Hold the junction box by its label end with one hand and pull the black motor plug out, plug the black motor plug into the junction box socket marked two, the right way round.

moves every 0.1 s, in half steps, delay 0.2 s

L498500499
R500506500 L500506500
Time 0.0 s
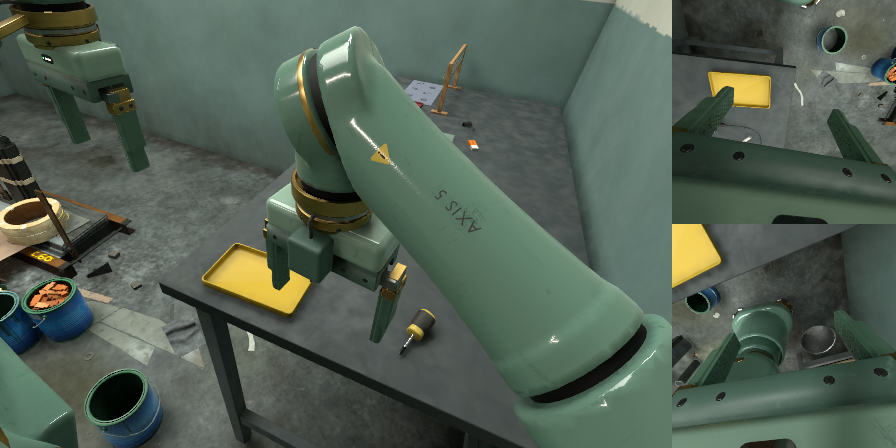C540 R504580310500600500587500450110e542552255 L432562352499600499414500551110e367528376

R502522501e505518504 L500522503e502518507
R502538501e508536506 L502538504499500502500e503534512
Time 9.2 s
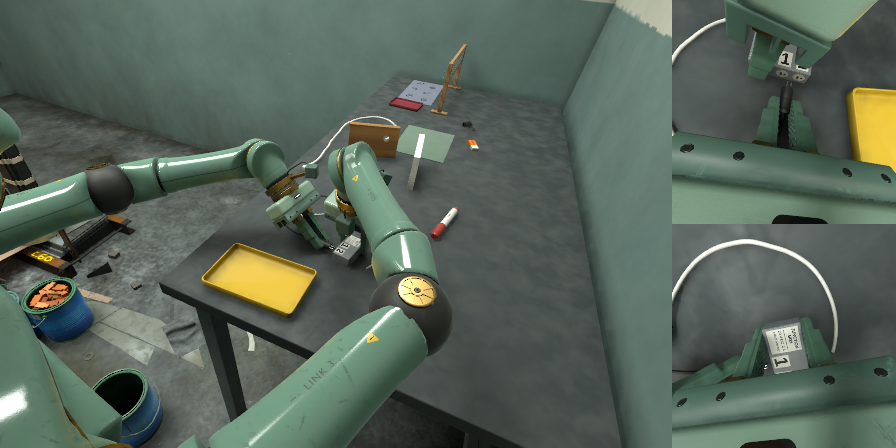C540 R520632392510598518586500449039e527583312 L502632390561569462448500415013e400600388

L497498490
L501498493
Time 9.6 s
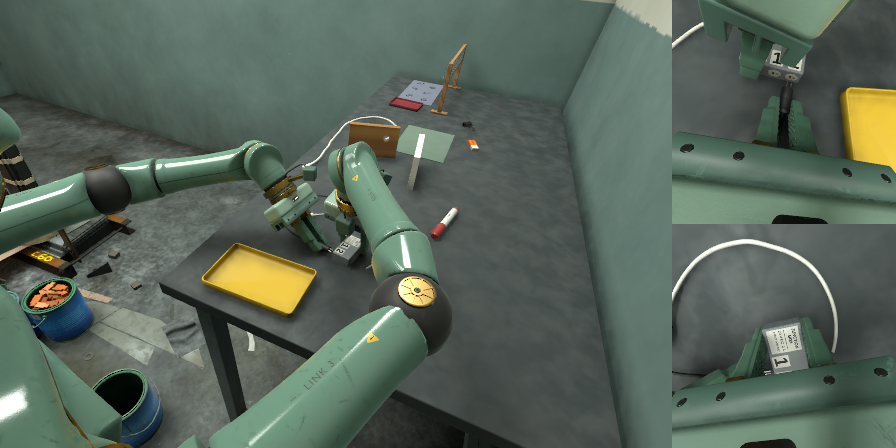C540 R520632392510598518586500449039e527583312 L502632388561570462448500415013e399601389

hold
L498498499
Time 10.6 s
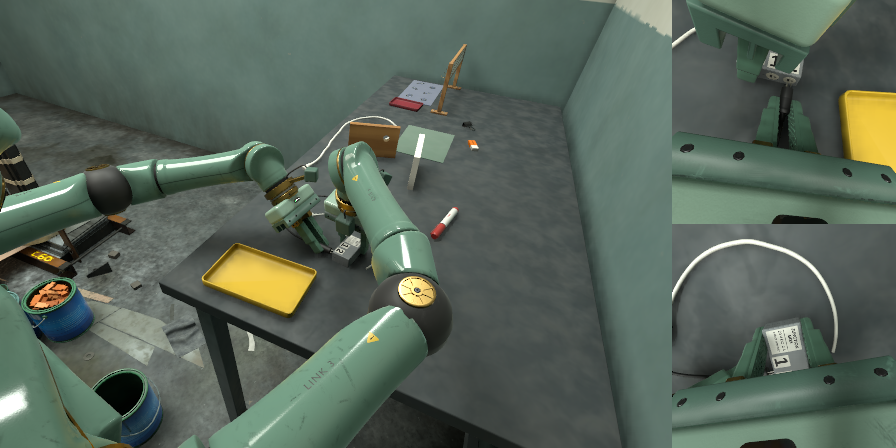C540 R520632392510598518586500449039e527582312 L503632387561570462448499415013e400601388

R490498503 L511498493
R489498504500504500500 L512498491
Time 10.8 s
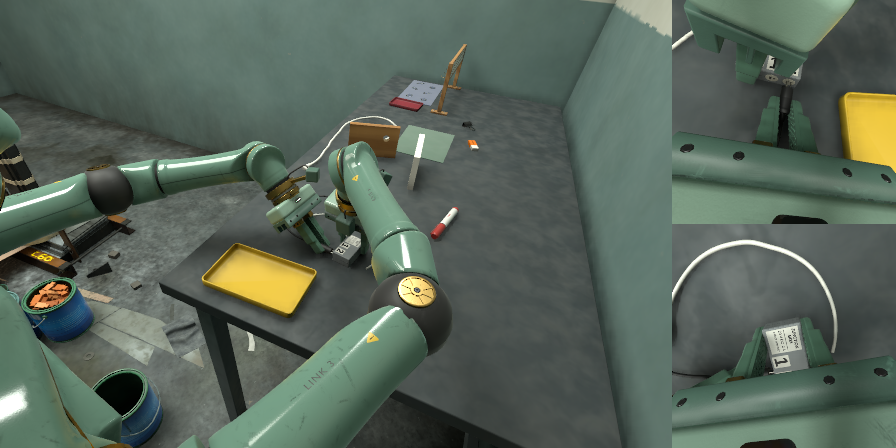C540 R520632392511598518586500449039e527582312 L503632387561570462448499415013e400601388

R486498504500504500500 L513498490
R485498503 L514498488
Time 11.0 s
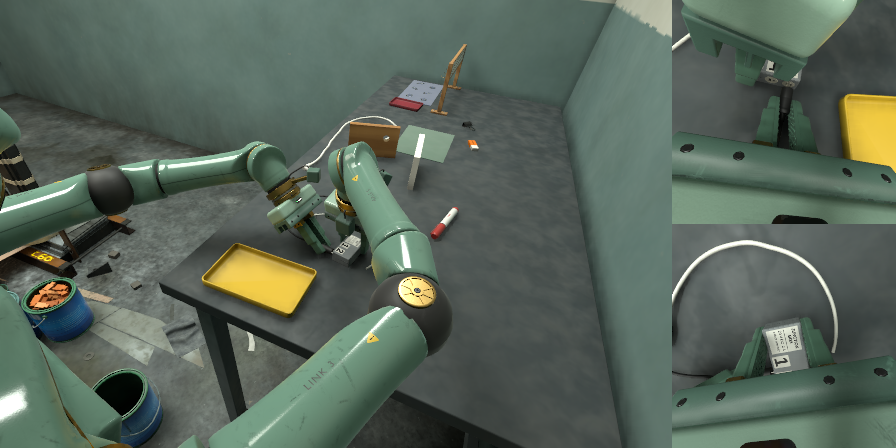C540 R520632392511598518586500448039e526582312 L504632387561570462448499415013e401600388

R485498503 L514500488
hold
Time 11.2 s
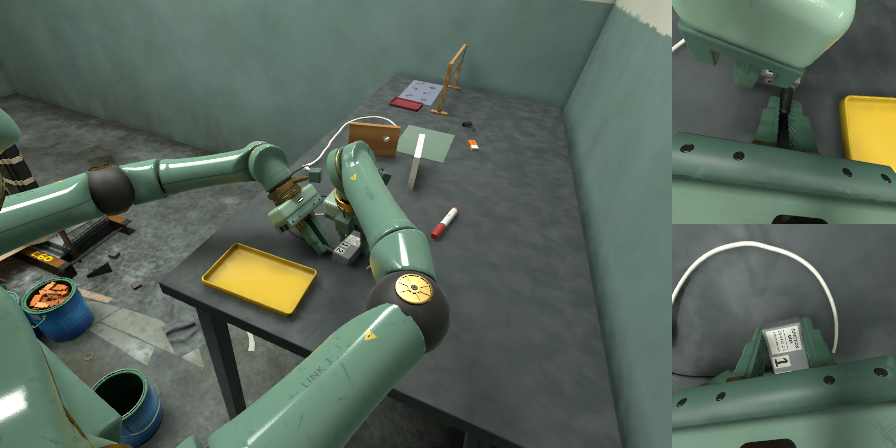C540 R520632392512598517585499448039e526582312 L504632387561570462448499415013e402600387

hold
R490498500 L506498492
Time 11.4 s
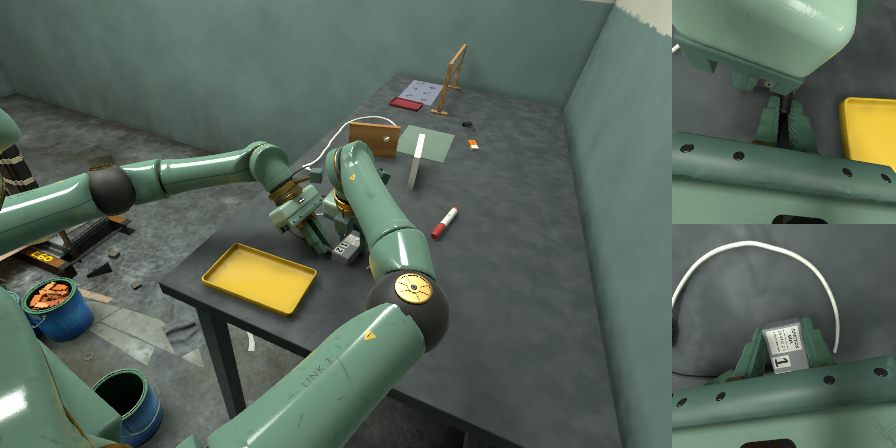C540 R520632392512598517585499448039e526582312 L504632387561570462448499415013e402600387

R494498498502502504500 L505498494
R498498496500500503500 L501498496
R501498496 L498498499
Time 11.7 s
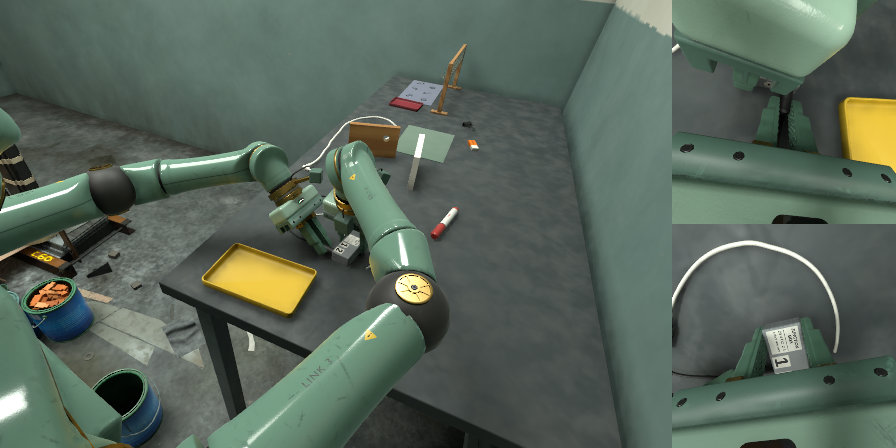C540 R520632392511598518585500448039e527582312 L504632387561570462448499415013e402600388

hold
L496500502
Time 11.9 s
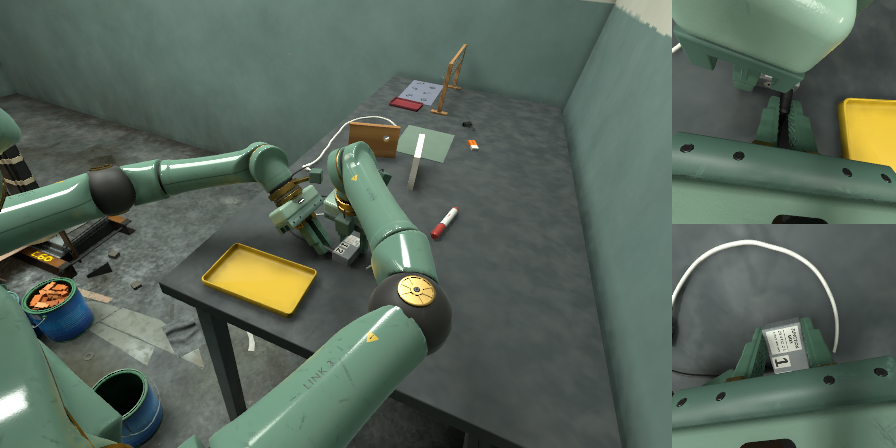C540 R520632392511598518586500448039e527582312 L504632386561570462448500415013e401600388

R502498497500498500500
hold
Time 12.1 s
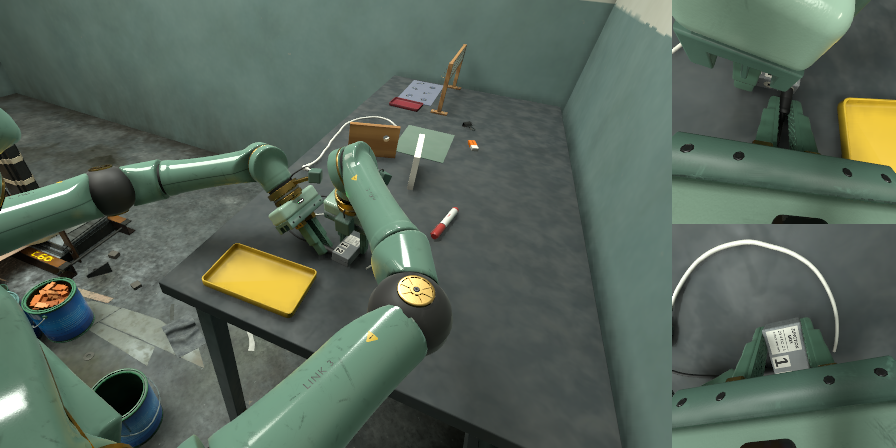C540 R520632392510598518585500448039e527582312 L504632386561569462448500415013e401601388

R502498497
L497498500502498501516
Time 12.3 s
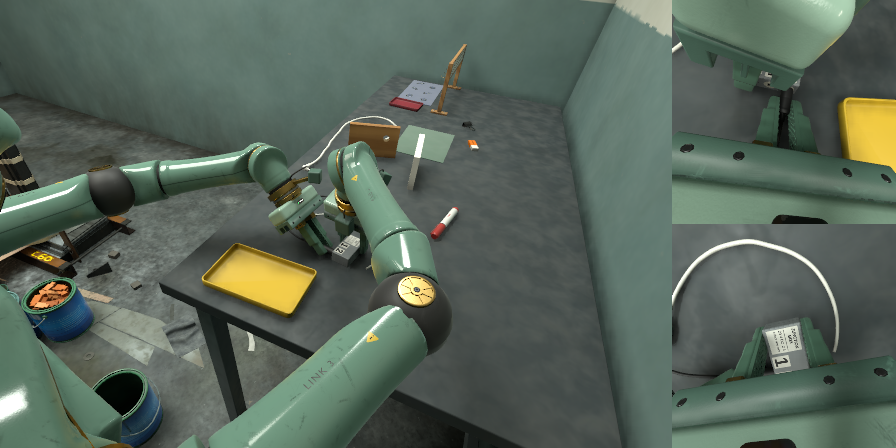C540 R520632392510598518585501448039e527582312 L504632386562569462448500415013e401601388

L500498500
R500498497500500500515 L501498498
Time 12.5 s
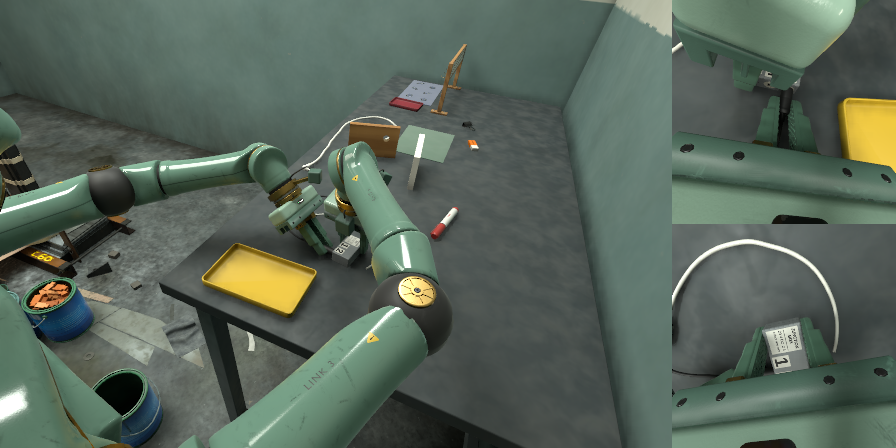C540 R520632392510598518586501448039e527583312 L504632386562569463448500414018e401601388

R498498499
hold
